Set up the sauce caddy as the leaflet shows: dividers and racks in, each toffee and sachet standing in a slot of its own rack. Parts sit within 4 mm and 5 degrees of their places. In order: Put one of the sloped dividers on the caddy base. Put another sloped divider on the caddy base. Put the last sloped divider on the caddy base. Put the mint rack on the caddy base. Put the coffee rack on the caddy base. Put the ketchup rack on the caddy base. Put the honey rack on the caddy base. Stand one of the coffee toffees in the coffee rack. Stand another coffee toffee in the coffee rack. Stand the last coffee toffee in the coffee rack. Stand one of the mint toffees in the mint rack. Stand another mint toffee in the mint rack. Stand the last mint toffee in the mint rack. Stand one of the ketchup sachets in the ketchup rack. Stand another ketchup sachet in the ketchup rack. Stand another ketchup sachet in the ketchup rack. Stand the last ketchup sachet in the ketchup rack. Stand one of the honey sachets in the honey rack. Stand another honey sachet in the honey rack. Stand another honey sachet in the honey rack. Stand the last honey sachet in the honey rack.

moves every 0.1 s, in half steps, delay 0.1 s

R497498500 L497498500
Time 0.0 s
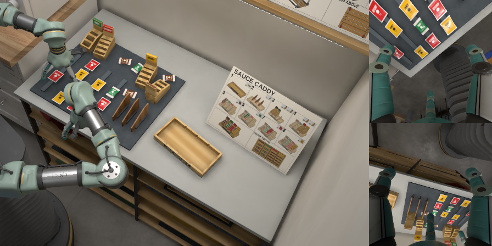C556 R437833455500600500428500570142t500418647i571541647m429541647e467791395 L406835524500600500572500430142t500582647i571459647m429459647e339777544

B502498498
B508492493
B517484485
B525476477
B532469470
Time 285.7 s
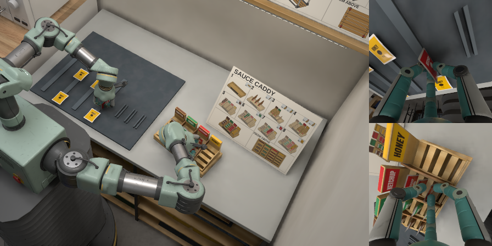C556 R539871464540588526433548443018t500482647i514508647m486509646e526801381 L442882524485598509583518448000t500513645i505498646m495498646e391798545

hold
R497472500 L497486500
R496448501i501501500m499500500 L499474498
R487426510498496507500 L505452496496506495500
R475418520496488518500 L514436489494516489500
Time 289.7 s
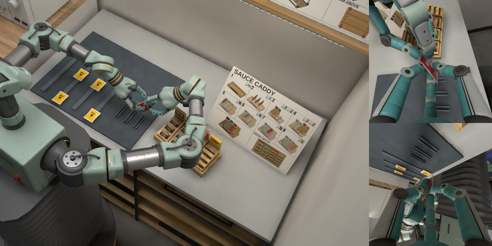C556 R494845496432572511466482408011t500487647i512507647m488507647e526799419 L487851500566569471475484404000t500513645i505498646m495498646e385806548

Rt500500499i495497500m505497500 L497498500502500499500
Rt500499500i495497500m505497500
Rt500501499i496498499m504498499
Rt500508498i494496496m506496496
Rt500512495i489493492m511494492
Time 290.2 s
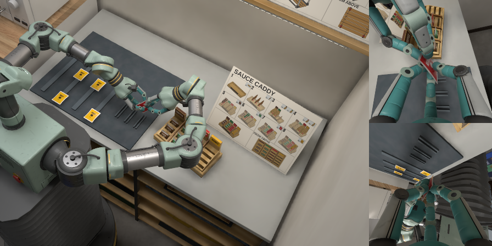C556 R494845496432572511466482408003t500487647i507504648m493504648e526799420 L487851500566569472475485404000t500513645i505498646m495498646e384806548

Rt500514493i485491489m515491489 Lt500484491i479511484m522512483
R496496498m514492490 L496496498t500494497i492504495m508504495
R496492498t500514493 L497492500t500501500i501500500m499500500
R497490500 L497490500t500502500i501499500m498499500
R497488500 L496488498t500503500i502499500m497499500
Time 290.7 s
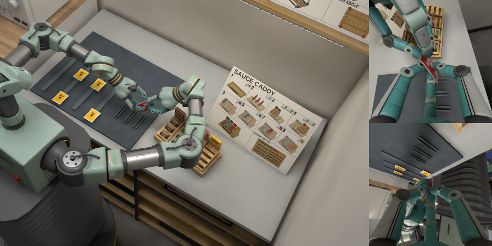C556 R494845496432572511466482408000t500490647i506504646m494504646e526799419 L487851500566569472475485404003t500515646i507497646m494497647e384805548

L488486501t500503499i503498499m497498499
R499492498m514491490 L476480506t500505500i506496500m493496500
R506494498 L457466513i506496500m493495500
R515494493499502498500 L439452519t500500501i505496501
R534498476493504485500 L427442524t500497501
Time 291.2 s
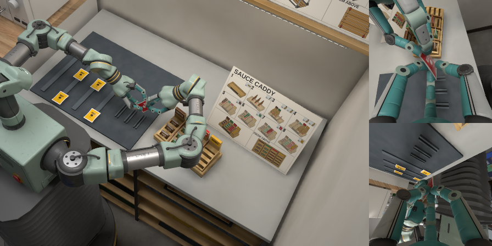C556 R495844496432572511466482408000t500490647i505504646m494504646e526798419 L483847501566569472475485404017t500520646i513493646m487493646e380803550

R551502455488508469500 L423440524498498504500t500503501i507496501m494496501
R575510430481512446500 L414454523496494511500t500513500i513492500m487492500
R590520407475518428500 L402476517492486519500t500520500i519489500m482489500
R600524394472522415500 L381502516489474531500t500516500
R606528388473524410500 L361524514485464542500
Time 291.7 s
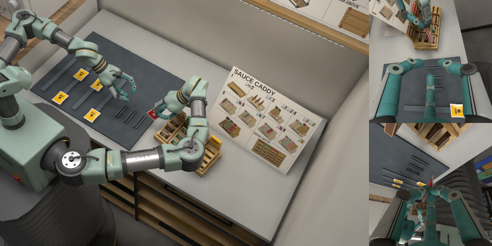C556 R508846485455589506454483413000t500490647i505504646m494504646e527790409 L467839506563572473480482404049t500533647i528484647m473484647e365795554

R604530389476526410500 L344538514485456549500m496498500
R600534394480526412500 L334546515486450554500
R581542415485522428500 L331548514489446554500
R558552438491514446500 L330550515490444553500
R533554464496508468500 L331550514493442553500
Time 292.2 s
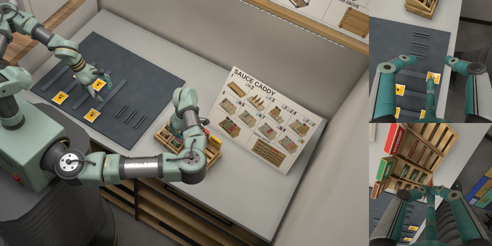C556 R527853466505600495437500423000t500490647i505504646m494504646e527786398 L440846510546587481513473405062t500539647i534480647m467481646e352792555

R515550481 L331550517496440551500
R504532492 L338550526501438550500
R499518496 L345550542504438548500
L362550566508438547500
R497500500 L381550587511438544500
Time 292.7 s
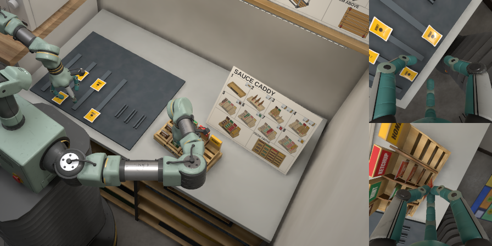C556 R532862461519598493434507425000t500490647i505504646m494504646e528789397 L408857515520598493557482420062t500539647i534480647m467481646e336791554

L404550595512446539500
L426550588512454531500
L451556564509470521500
L471560538505482514500
L487552515
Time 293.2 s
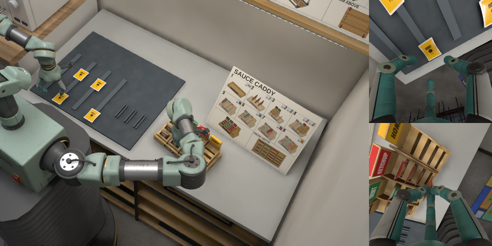C556 R532862461519598493435507425000t500490647i505504646m494504646e528789397 L389868533496600503583505445062t500539647i534480647m467481646e326794553

L494536505
L498518501
hold
L499502498
hold
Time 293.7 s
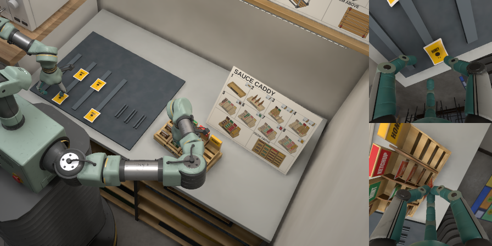C556 R532862461519598493435507425000t500490647i505504646m494504646e528789397 L388874534494600504584507447062t500539647i534480647m467481646e327796553

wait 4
R499496498
R502496499 L500498497
hold
hold
hold
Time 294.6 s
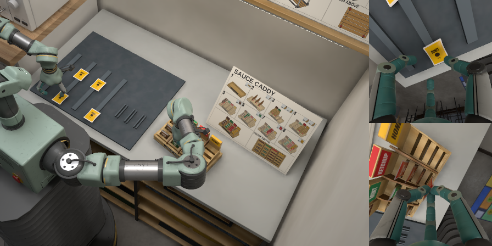C556 R532862461519598493435507425000t500490647i505504646m494504646e528789397 L388875534494600504584507447062t500539647i534480647m467481646e327796553

hold
R497500500497502500500 L499508498
R498502501496504498500 L498520497
R497506502493506498500 L496536498
R498510504493506498500 L496548498
R500518503 L496546498
R501524504 L497538500
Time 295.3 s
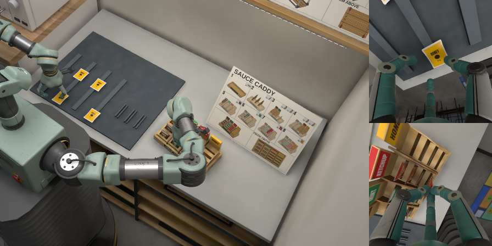C556 R532863462519597489432505426000t500490647i505504646m494504646e528789400 L388880534494600504584507447062t500539647i534480647m467481646e328800553

R499522506 L499522498
R495516506501500502500 L499512498t500495500i496502500m503502500
R497512500507500509500 L502504496m504503500
R504512492516500518500 L505500494503500500500t500491500i492504500m507504500e521496504
R509514485528502516500 L508500491t500494500i496503500m504502500
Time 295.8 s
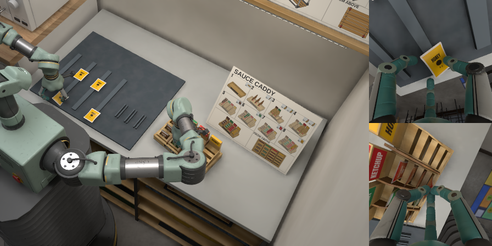C556 R532867463517598490432504427000t500490647i505504646m494504646e528792399 L388884534494600504584507447056t500536647i531482647m469482646e329802553

R511518481535504509500 L511498491502500503500t500491499i493504500m507504500
R507520482538508491500 L513498490503500508500
R501522484538512478500 L514496489507500512500t500493498i492504498m507504498
R496522488540514469500 L514492489508500514500t500486495i484510493m516509493
R494520492538514468500 L515490491509500511500t500479491i475515486m525514486
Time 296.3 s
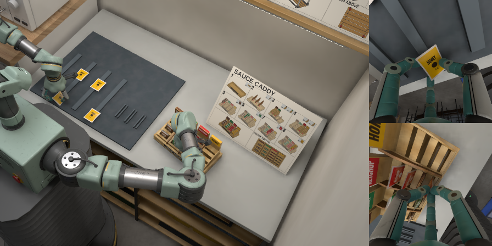C556 R534872460519598511429521432000t500490647i506504646m495505646e527798384 L391884532490599507584512447035t500526646i522487646m478487646e337801555

R494514495530510474500 L515490491506500508500m521512489
R496506498519506483500 L514490492t500488495i486508493
L509492493t500489496m509506496
L508492494i489506495m510506495
Lt500486494i487507493m512507494
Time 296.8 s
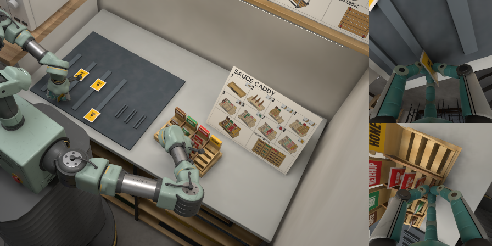C556 R533874460533591524430541441001t500489647i506504646m495506646e525800379 L393883530486598510583518447001t500513642i506497639m494497639e344800555

L503496498t500484492i485509491m514508491
Rm512489491 Lt500482491i483509489m516509490
Lt500482490i483510488m517510489
Lt500481489
Li482511487
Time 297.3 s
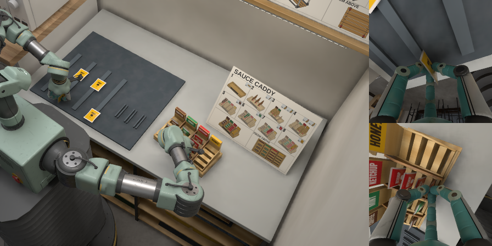C556 R533874460533591524430541441001t500489647i506504646m495506646e525800379 L394882530486598510583517447000t500511644i506496641m495496641e344800555

Lm517511487
hold
hold
R501500504
R502500506
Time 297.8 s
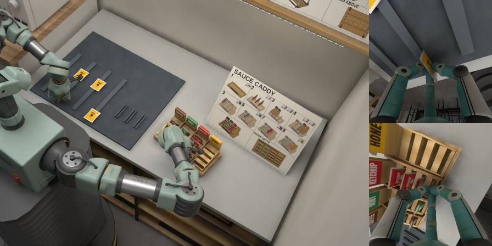C556 R533874460533591524430541441001t500489648i506504646m495506646e525800379 L394882530486598510583517447000t500511644i505496642m495496641e344800555

hold
Rt500511494i489493493m509492494
R501498502503500498500t500504498i496497498m503497498
R501496502506500495500t500499500i501500500m499500500
R500494500508500494500t500498500i502501500m498501500
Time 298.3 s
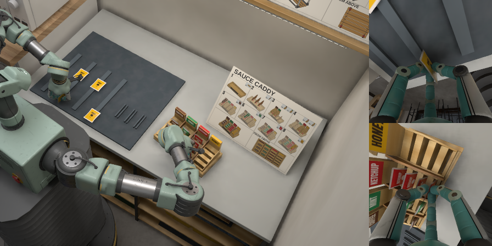C556 R534874460534591525430542442004t500487648i507505647m495507646e525800379 L394882530486598510583517447000t500511644i505496642m495496641e344800555

R497492500508500491500t500497500i502502500m497501500
R496492498t500497499i503502499m496502500
Rt500495499i506504500m491503500
Rt500497499i506503500m492502501
Rt500499499
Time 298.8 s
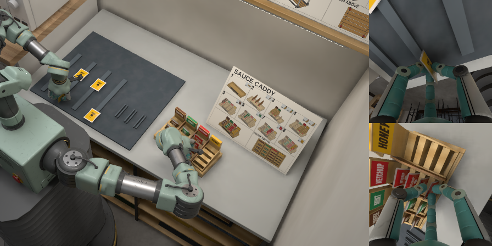C556 R534873461537588529432547443017t500482647i513508646m487509646e525801377 L394882530486598510583517447000t500511644i505496642m495496641e344800555

Rm498500500
Rm499499500
R496498498500498500500
R498500497500490503500
R498504497499482506500
R499506496498476507500
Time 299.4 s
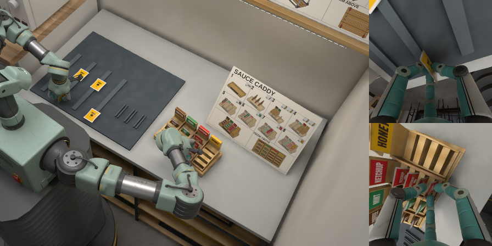C556 R534874460535589530434546441019t500482646i515509647m485509646e525801376 L394882530486598510583517447000t500511644i505496642m495496641e344800555

R496508495498476507500t500504500i497498500m503498500e499490488
R496504495498482504500t500505500i496497500m504498500e499490493
R496500498500490503500i496497500m504498500
Rt500501499i498498499m502499499
R497496500500502500500t500505497i493496496m507496496
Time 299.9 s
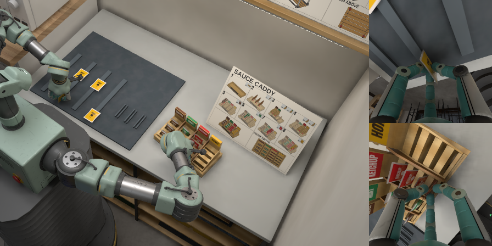C556 R533875460529590532439543433011t500487646i511507647m488507646e524800374 L394882530486598510583517447000t500511644i505496642m495496641e344800555

R497496500500508500500t500510495i487493493m512493493
R497496500500512500500t500512495i486492492m514492492
R496496501502516499500
R496496501502516499500t500510495m509492494
R496494501503512498500t500506496i495495496m505495496
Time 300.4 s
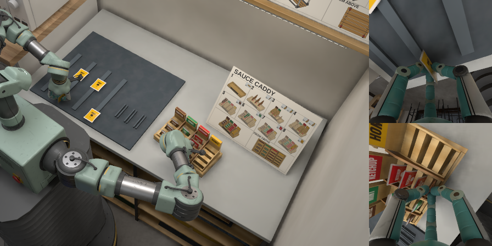C556 R533875460531590530435543438002t500489646i506505644m494506644e525800376 L394882530486598510583517447000t500511644i505496642m495496641e344800555

R497492500506508495500t500499499i503500500m497499500
R497490500508504494500t500494501i508503502m491502503
R498492497507502492500t500494501i509504502m490503503
R496492498506500495500t500495501m490503503
Rt500498500m496501501
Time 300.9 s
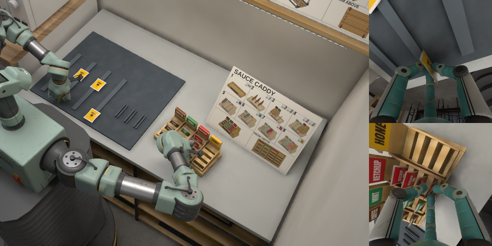C556 R533874460535588533434548442018t500482646i514508646m485509646e524800375 L394882530486598510583517447000t500511644i505496642m495496641e344800555

Rm499500500
Rt500501500
R499498498m501500500
hold
R499494498 L499496498
R497474500 L499486498
R496448501t500499500m499500500 L499474498
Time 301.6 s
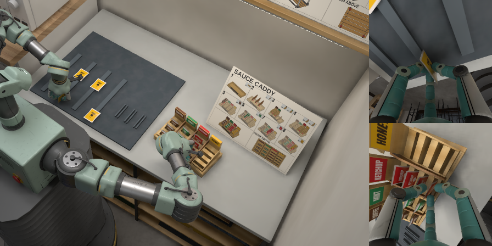C556 R533873460535587533434549442019t500483646i515509646m485509647e524800374 L394882530486598510583517447000t500511644i505496642m495496641e344800555

R487428510501494504500 L509456495498506497500
R473418521503488513500 L524440492497514492500
R449420542504476528500 L562436482494532482500
R426424565507462542500 L600440473491550472500
R407426582512452551500 L633448466489568463500
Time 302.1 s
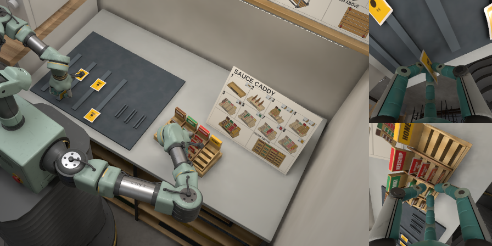C556 R528861464526589537435544438020t500482646i516509646m484509647e524797373 L400873529492599509579512439000t500511644i505496642m495496641e345796555

R397426592517448558500 L649452461491576456500
R392426596519446561500 L657454457496582452500
R389426596522446561500e516498576 L660454455501582449500
R391428594524448560500e515504585 L661454456507582447500
R396432591526452556500 L663454455510580444500
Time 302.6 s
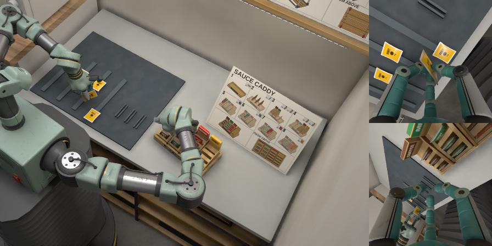C556 R506846484472584547448528419020t500482646i516509646m484509647e527795386 L433864519526596500533491406000t500511644i505496642m495496641e358794555

R418446574520462545500 L663456455517578444500
R439460552516474533500 L664456457522576443500
R464476528510484520500 L663456455528572441500
L659458458532568440500
L643460460533560444500
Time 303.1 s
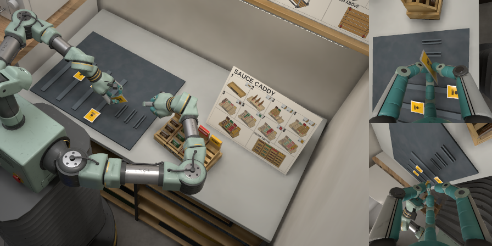C556 R494839494446570548457526413020t500482646i516509646m484509647e528797395 L466855510558581490481502402000t500511644i505496642m495496641e373798552

R496496501 L623466466530550451500
L583476476521534466500
L546486487
L519494495504508489500
hold
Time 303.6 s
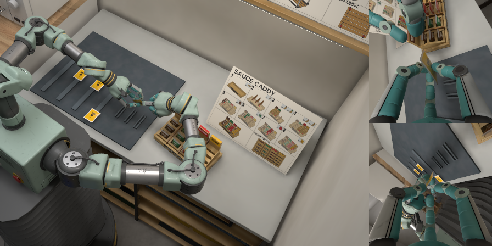C556 R494838495446569548458527413020t500482646i516509646m484509647e528797396 L483851505571568485462521410000t500511644i505496642m495496641e381802550

hold
L497496500502500499500
hold
hold
R496506501
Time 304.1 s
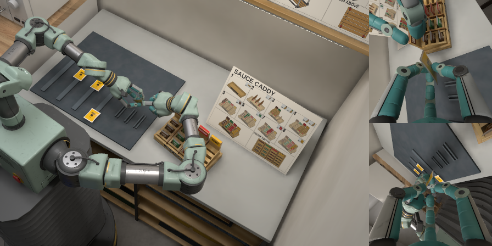C556 R494838495446569548458527413020t500482646i516509646m484509647e528797396 L483851505572568485462522410000t500511644i505496642m495496641e381802550

R495514504
R489528511501500502500
R483538518
R479540522503500500500
R476534521t500504500i497498500m504498500
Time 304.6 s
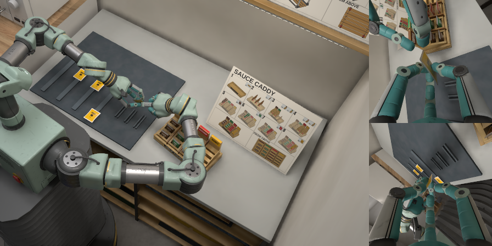C556 R492844497445568548457527413020t500482646i516509646m484509647e528800398 L483851505572568485462522410000t500511644i505496642m495496641e381802550

R479522516t500505500
Ri497498500m505498500
Rt500505500i496498500m505498500
Rt500505500m505497500
Rt500505500i496498500m505497500
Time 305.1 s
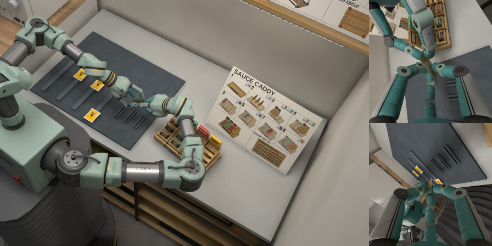C556 R490847499445568549458527414008t500488647i511507646m490506647e528802400 L483851505572568485462522410000t500511644i505496642m495496641e381802550

Rt500499500i496498500m505497500
Ri496498500m506496499
Rt500499499i496497500
Ri496497500
Rt500503499i498499499m504497498
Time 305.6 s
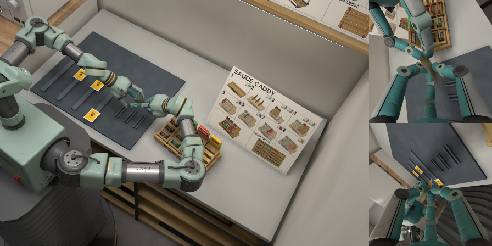C556 R490847499445568549458527414003t500487647i507504647m494504648e528802400 L483851505572568485462522410000t500511644i505496642m495496641e381802550

Rt500508497i492496495m510494494
Rt500512495i487493491m515491490
Rt500513494i485492490m517490488
Ri485492490m517490488 Lt500486492i486509490m514509491
R496494498t500512494 L496496498t500495497i495503497m505503497
R496492498 L496494498t500501500i501500500m499500500
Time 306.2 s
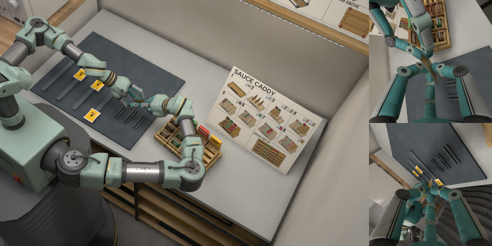C556 R490847499445568549458527414000t500489646i506504646m495504647e528802400 L483851505572568485462522410000t500511644i506496642m495496642e381802550

R496490498 L497490500
R497490500 L497488500
R499490498 L488486501
L477480503
R506494495 L455468510
